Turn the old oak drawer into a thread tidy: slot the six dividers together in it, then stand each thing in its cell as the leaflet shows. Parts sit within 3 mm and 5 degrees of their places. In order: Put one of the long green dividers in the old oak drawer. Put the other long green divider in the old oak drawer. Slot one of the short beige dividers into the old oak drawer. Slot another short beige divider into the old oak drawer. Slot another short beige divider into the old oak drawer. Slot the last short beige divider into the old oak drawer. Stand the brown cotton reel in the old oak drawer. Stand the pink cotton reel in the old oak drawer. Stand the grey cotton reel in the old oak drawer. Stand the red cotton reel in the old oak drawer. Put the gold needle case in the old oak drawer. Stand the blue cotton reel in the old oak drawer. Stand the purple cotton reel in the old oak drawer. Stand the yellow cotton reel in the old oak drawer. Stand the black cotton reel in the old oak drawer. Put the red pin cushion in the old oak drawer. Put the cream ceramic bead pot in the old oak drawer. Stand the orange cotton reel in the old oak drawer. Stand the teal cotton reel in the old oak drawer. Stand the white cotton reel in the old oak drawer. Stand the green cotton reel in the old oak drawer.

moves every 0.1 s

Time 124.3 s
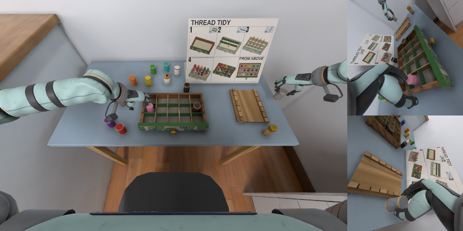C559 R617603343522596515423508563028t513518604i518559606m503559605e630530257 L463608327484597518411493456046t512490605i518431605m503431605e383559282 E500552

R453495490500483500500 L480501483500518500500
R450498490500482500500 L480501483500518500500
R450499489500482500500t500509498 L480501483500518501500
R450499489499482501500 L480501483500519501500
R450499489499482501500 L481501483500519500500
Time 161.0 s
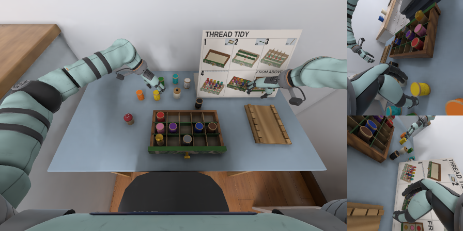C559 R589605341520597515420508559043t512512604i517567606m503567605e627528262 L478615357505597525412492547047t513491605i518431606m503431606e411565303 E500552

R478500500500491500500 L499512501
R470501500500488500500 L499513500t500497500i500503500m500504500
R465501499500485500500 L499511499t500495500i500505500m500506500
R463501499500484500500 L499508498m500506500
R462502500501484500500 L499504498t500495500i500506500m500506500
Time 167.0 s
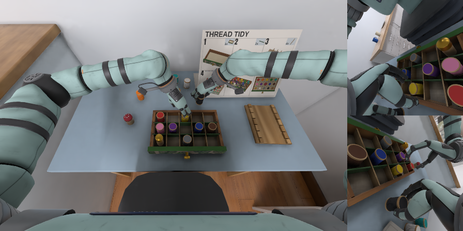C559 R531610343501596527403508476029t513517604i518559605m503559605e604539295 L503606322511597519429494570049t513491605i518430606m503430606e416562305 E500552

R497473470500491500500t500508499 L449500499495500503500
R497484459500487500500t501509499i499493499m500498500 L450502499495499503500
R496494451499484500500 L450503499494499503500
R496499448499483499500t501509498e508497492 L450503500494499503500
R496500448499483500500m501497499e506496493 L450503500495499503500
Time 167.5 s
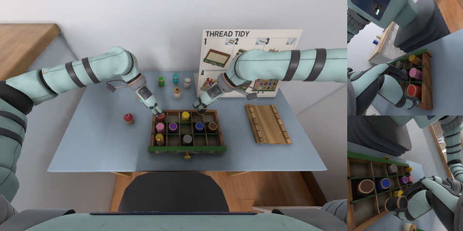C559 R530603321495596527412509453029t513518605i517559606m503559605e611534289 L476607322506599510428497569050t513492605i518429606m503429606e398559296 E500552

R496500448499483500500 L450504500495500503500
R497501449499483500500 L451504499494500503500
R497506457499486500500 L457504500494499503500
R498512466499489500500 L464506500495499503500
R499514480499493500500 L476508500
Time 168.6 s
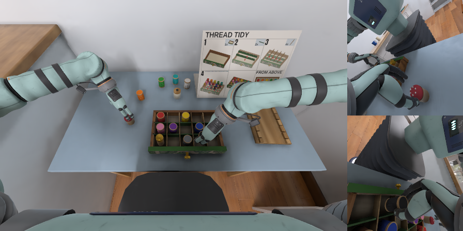C559 R528610295488596523430508429029t513518604i517559606m504559605e613539288 L448613322501600500427501568050t513492605i518429606m503429606e386558287 E500552

hold
hold
L501498499
R501499499 L502498499
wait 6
R500505498 L500504500
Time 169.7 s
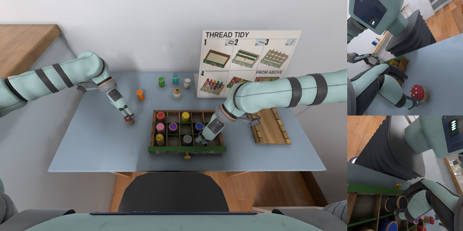C559 R528610295488596523430508429029t513518604i517559606m504559605e613539288 L449613322501600500427501568050t513492605i518429606m503429606e386558287 E500552

R499511498499500500500 L501511501500500501500
R499514499498500500500 L501515501
R500515499 L500516500t500497500i500501500m500503500
R500512499 L500514499t500495500i500503500m500505500
R500509499500500500500t501507499i500495499m500498500e497504503 L500511498m500506500e502504502
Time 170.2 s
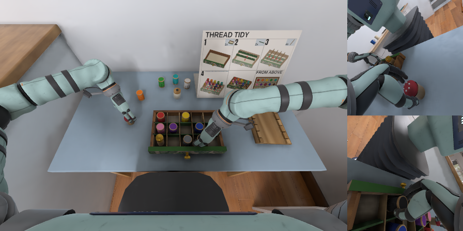C559 R528618295488597521430506429029t513518604i517559606m504559605e612544289 L449621323500600499427500568046t513490605i518430606m503432606e388562287 E500552

R500505499t500502500i500498500m500499500 L500506498t500496500i500504500m500506500
R500501499t500499500i500501500m500501500 Lt500496500i500505500m500506500
Rt500499500 Lt500496500i500506500m500506500
R500500499t500499500i500502500m500502500 Lt500496499i500507499m500506499
Rt500498500i500503500m500503500 Lt500500499i500507499m500501499
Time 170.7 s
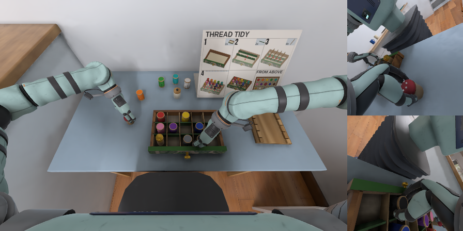C559 R528619295488597521430506429032t513516605i518561606m504560605e612544290 L449623323500600500427500568035t513486605i518438606m503439606e388562287 E500552

R500498499t500494500i500507500m500507500 Li500502500m500502499
R500491499i500509500m500507500 Lt500494499i500502499m500502499
R499484499t500499500i500505500m500502500 L500497499t500490499i500503499m500503499
R498475504500501500500t500497500i500505499m500504500 L500490499t500492500
R495471513500502500500 L500482499
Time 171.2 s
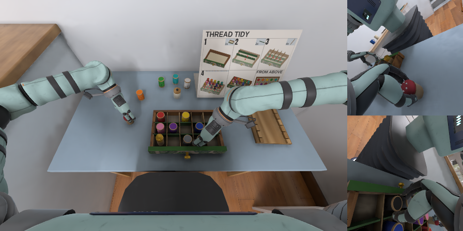C559 R527613296488597521430507429044t513511605i518568606m504567605e612540289 L449621322500600500427500568033t513485604i518439605m503440605e388561287 E500552

R490480527500504500500i500502500 L501471499
R486491540500505500500m500502500 L505462498
R483497546501506500500e478503519 L520466495
R483500547501506500500e476504519 L536475492500501500500t500492499i499504500
R484500547501506500500 L546486490
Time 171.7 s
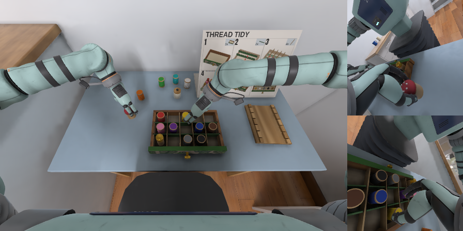C559 R520608317490597522423507436049t513509605i518570606m504570605e603539297 L458605321499600500428499569033t513485605i518439605m503440605e390554291 E500552

R484500546502507500500 L551494489i499505499m500503499
R483500546502507500500 L552498488t501491499
R483500547502506500500 L552499488500501499500
R483500547502506500500e467508515 L552499488
R484500545502507500500e465508514 L552499488
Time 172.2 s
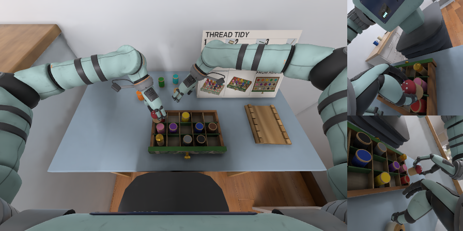C559 R510608344493597523417507445049t513509605i518570606m504570605e587544306 L486604315499600500429500570033t513485605i517440605m503440605e407557302 E500552

R486501540502506500500e467510511 L552499488
R488503533502505500500 L551500488
R492506521502504500500 L545504489500501499500
R496508511 L537509491
L522512494501500499500
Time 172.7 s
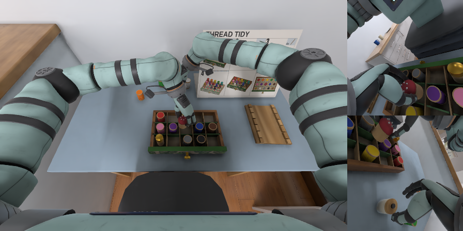C559 R505611359495597525413507452049t513509605i518570606m504570605e573549309 L511607309499600499429500571033t513485605i517440605m503440605e427560308 E500552

L509512497t499491498i500505499
R499499499 L501508499
R499499499
hold
hold
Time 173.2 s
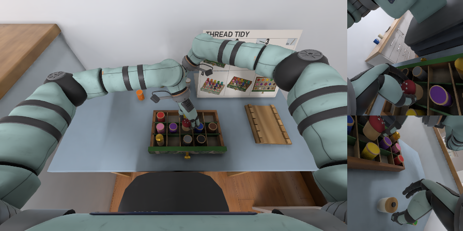C559 R505612360495597526413508452049t513509605i518570606m504570605e573550310 L514610309500600500429500571033t512485604i518440605m503440605e429563308 E500552

hold
R501504499 L501505499
R501510500 L500511499501500501500
R501513500 L500515498e503505499
R500515499t500503500i500498500m500497500 L500515498
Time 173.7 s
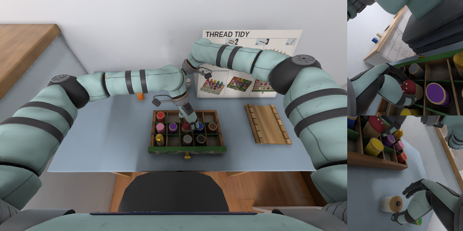C559 R505617360495597525413508452049t513509605i518570606m504570605e572553309 L514616309499600501429499571033t512485604i518440605m503440605e430565308 E500552

R500514499t500505500i500496500m500495500 L500512499
R500510498i500496500m500495500 L499509499500500501500t501494500i500504500m501503500
R500505498t500504500i500495500m500495500 L499505499t500498500i500501500m500501500
R500500499t500504500i500495500m500495500 L500501499t500501500i500499500m500499500
Rt500504500i500494500m500495500 L500500499t500501500
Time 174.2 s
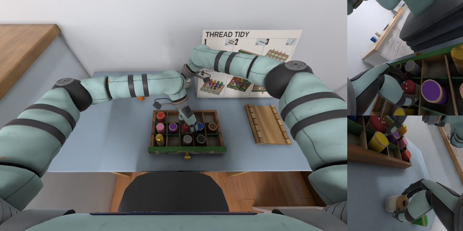C559 R505621360495597526413508452036t513515605i518563606m504562605e571556309 L514620309498600500429498571035t512486605i518438605m503439605e431567307 E500552

Rt500504500i500494500m500495500 Lt500502500i500498500m500498500
Rt500499500i500499500m500494500 Lt500502500i500498500m500497500
Rt500503499i500497499m500499499 L500497499t500505500i500494500m500493500
Rt500508499i500495499m500499499 L500491499i500494500m500493500
R500497498t501511498i500494499 L500484499t500502500i500495500
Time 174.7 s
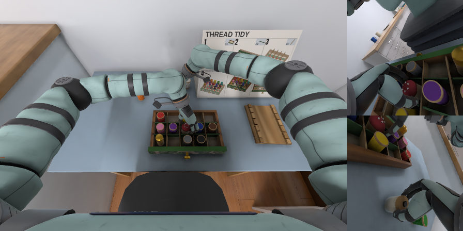C559 R505621360495597526413508452033t513515604i518561605m504560605e571556309 L514618309498600501429498571046t512491605i518432605m503432605e431567307 E500552

R500491498m500498499 L499474499
R500482499i500493499m500497499 L495466502
R500471498499500500500 L484471511502498499500
R501463494499499500500t500508499 L472481521504496498500
R508465483500498500500e521486497 L464492527504495498500
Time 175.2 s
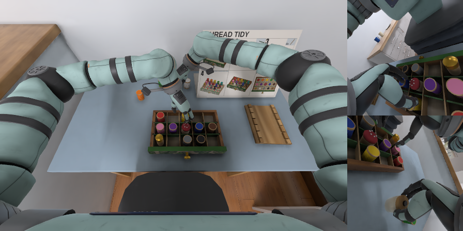C559 R506608359494597525413508451032t513516604i518561606m503560605e574550309 L505605316500600505426497568048t512491605i518431605m503431605e423558308 E500552

R516472470500496500500e534489492 L462500530504495499500
R523484461500495500500e538490488 L463502531505495499500
R526494455499494500500 L463502530505494498500
R526498453499494500500 L462502530505494498500
R525499453499494500500 L461503530505495499500
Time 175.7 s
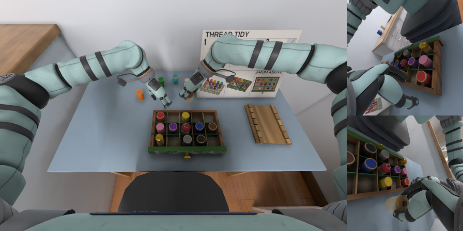C559 R518602336492596526418508444032t513516604i518561606m503560605e596544301 L484607334503599513419495559048t512491605i518431605m503431605e408559302 E500552

R525499454499494500500 L461503530505495499500
R526500454498494499500 L462503530505495499500
R526500453498494499500e527493477 L463502530505495499500
R526499453499494500500e527492474 L463502529505495498500
R526499453499494500500e527493471 L468504525505495498500
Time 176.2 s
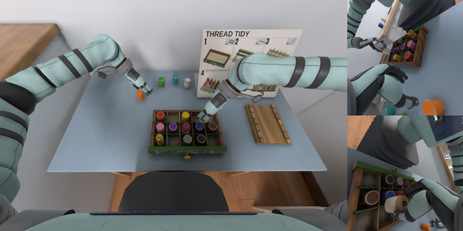C559 R532602311490596525424509435032t513516604i518561606m503560605e614540287 L463609351505597522414493551048t512491605i518431605m503431605e400560297 E500552

R525500455499494500500 L473504521505495499500
R522505460499494500500 L483507513
R517511468498495499500 L492508506
R510514481 L497505502
R504513492499499500500
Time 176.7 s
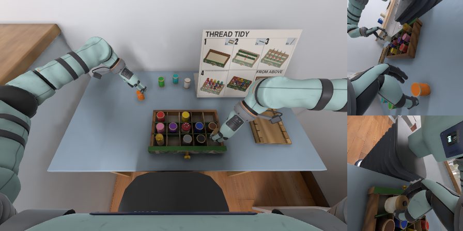C559 R541607295488597523430508429032t513516604i518561606m503560605e623540275 L456613357505597525412492548048t512491605i518431605m503431605e399563297 E500552

R501507497
hold
Rt502509499
hold
hold
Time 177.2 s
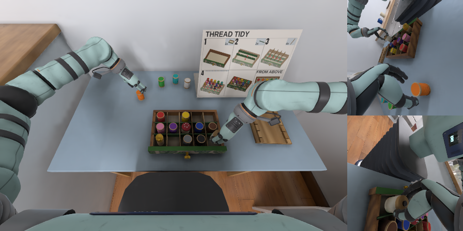C559 R541609295488597522430508429032t514516605i518561606m503560605e623541275 L457613357505597525412492548048t512491605i518431605m503431605e399563297 E500552

hold
R499505499 L501503500
R499512499500500499500 L502508501
R500515498 L502512501
R500516498 L501514500t500496500i500503500m501503500
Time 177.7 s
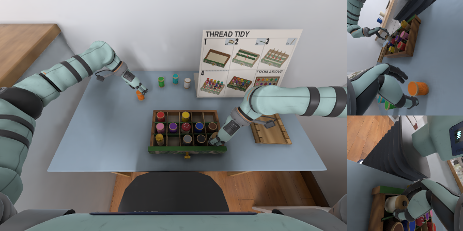C559 R541615295489597522430508429032t514516605i518561606m503560605e623544276 L457618358505597525412492548047t512491605i518431605m503431605e401565297 E500552

R500513499500500500500 L500512499t500494500i500505500m501505500
R500509499t500507499i499495499m500498500 L500509499i500505500m500505500
R500504498t500502500i500498500m500499500 Lt500495500i500505500m500505500
R500501498t500499500i500501500m500501500 Lt500496500i500505500m500505500
R499500499t500499500i500501500m500502500 Lt500496500i500506500m500505500
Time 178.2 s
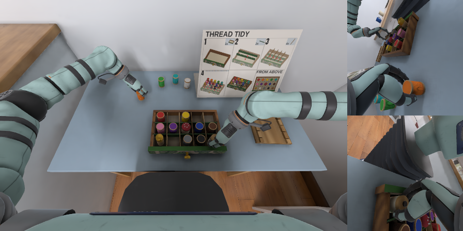C559 R541619295489597522430508429034t513514605i518562606m503560605e622547277 L457621358505597525412492548032t512484605i518439605m504439606e402567297 E500552

Rt500498500i500502500m500502500 L500499499t500496500i500505500m500506500
R500499499t500498500i500503500m500503500 Lt501500500i500501500m500506500
R500498499t500495500i500508500m500506500 Lt500499500i500502500m500501500
R500492499i500509500m500506500 Lt501494499i500504499
R499483499t500498500i500509499m500505500 L499497498t500489498i500507499m500501499
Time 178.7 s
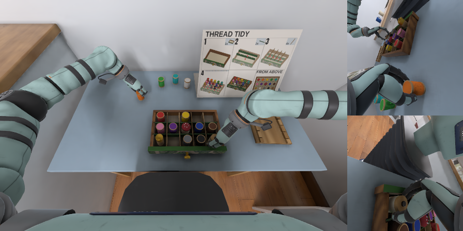C559 R541617295489597522430508429046t513509605i518569606m503567605e622546276 L457621358505597525412492548030t513483605i518441606m503442606e402567297 E500552

R499471500i500503499 L499490498m500502499e500493502
R497464504500501500500t499500500 L500482499m500503498e499488503
R491471517500506500500i500498500 L501470498i499507498
R485483532500511500500e486493519 L504462496t501491498m500503499
R482493541500514500500 L516466487500503500500
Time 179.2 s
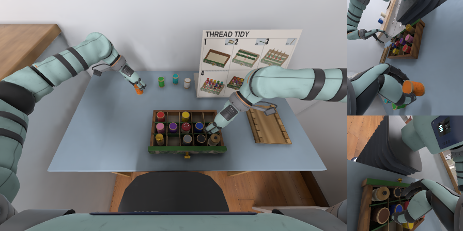C559 R537604305492597523422508438047t513509605i518569605m503569605e620539280 L459607357505596526413492548028t512482604i518441605m503442605e400560298 E500552

R480499545501516500500 L528475476500506500500
R479502546501517500500 L536486469499507500500
R479502546501516500500 L540495465499508499500
R479502547501516500500 L542498464500509499500
R479502547502517501500 L541498465500508500500
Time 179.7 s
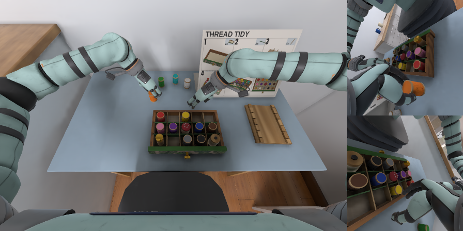C559 R526605332499597524407508464047t512509605i518569605m503569605e608542293 L480603339508596525420491560028t512482604i518441605m503442605e402558299 E500552

R479502546502517501500e471503522 L541499465499508500500
R479502546502516500500 L540500465499508499500
R479502547502516500500 L535504470500508499500
R478502547502516500500 L528509475500506499500
R479502547502516500500 L517512484500503499500e512507503
